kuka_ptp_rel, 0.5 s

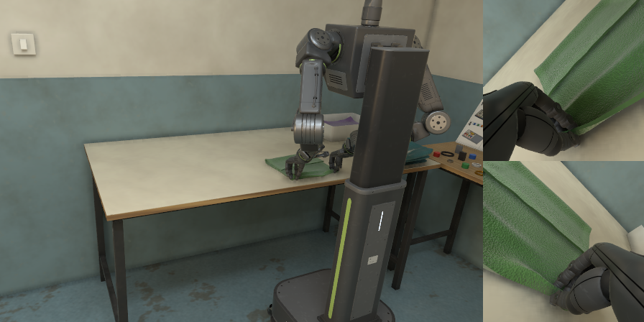R joints -32 22 -47 111 -50 -54 71, 200 -73 14, 6 0 -100, 100 0 6, 0, tips 13 33 105, 17 47 106, 3 44 105, -11 38 102, -23 40 92. L joints -42 24 -32 115 -45 -43 65, 194 136 15, 6 0 -100, -100 0 -6, 2, tips 15 -29 105, 20 -41 105, 3 -46 106, -11 -38 103, -23 -40 92. Torso joints 871. Base. Camera -1074 1058 658, 83 -43 -36, -44 -89 6

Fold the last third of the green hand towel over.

R: PTP_REL {A1 1.88, A2 1.42, A3 0.17, A4 9.42, A5 10.12, A6 -8.12, A7 -9.53}
L: PTP_REL {A1 2.15, A2 2.99, A3 -0.97, A4 8.43, A5 10.94, A6 -9.19, A7 -8.30}
L: GRIP(0.0)
L: SET_middle({middle_x -0.1, middle_y 1.1, middle_z -0.2})
